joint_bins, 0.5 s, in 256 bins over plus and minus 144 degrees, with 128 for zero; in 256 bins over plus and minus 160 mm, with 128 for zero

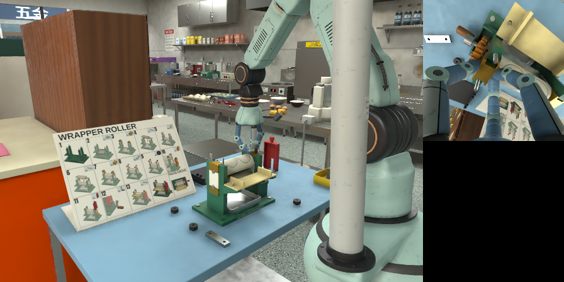R joints 9 17 117 -2 41 -100, 411 -71 185, -1 -3 -100, -5 100 -3, 15, tips 0 -31 146, 3 5 145, -8 5 144. Torso joints 310. Base. Camera -286 672 501, 74 -61 -27, -64 -77 0

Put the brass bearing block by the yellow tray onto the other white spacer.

128 128 128 128 128 128 39 128 111 133 144 140 139 114 137 136 128 128 128 128
